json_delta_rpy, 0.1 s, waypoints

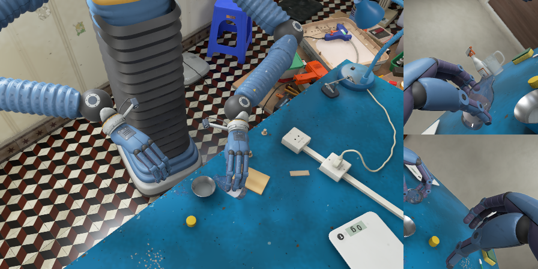R 748 -220 146, 49 19 -85, 81 27 52, 61, tips 15 4 144, 23 79 142, 6 79 142, -10 80 137. L 839 -39 70, 57 -41 -71, -65 29 -70, 40, tips 15 -17 145, 24 -73 143, 6 -71 143, -10 -65 137. Camera 1230 -343 916, -54 29 -79, 47 88 0

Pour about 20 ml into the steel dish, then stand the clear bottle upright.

{"right": {"position": {"x": 0.1, "y": 0.7, "z": 0.1}, "rotation": {"roll": -0.2, "pitch": 0.3, "yaw": -0.1}, "thumb": {"thumb_x": 0.1, "thumb_y": -0.4, "thumb_z": -0.1}, "index": {"index_x": 0.0, "index_y": -0.8, "index_z": 0.0}, "middle": {"middle_x": 0.0, "middle_y": -0.4, "middle_z": -0.1}, "ring": {"ring_x": 0.0, "ring_y": -0.4, "ring_z": 0.0}}, "left": {"position": {"x": 2.2, "y": 1.3, "z": 6.6}, "rotation": {"roll": -4.9, "pitch": 4.7, "yaw": -0.2}, "grip": 0.22, "thumb": {"thumb_x": 1.6, "thumb_y": -27.0, "thumb_z": -0.5}, "index": {"index_x": -2.3, "index_y": 19.5, "index_z": -5.9}, "middle": {"middle_x": -0.3, "middle_y": 10.9, "middle_z": -3.4}, "ring": {"ring_x": 0.1, "ring_y": 1.5, "ring_z": -0.4}}}
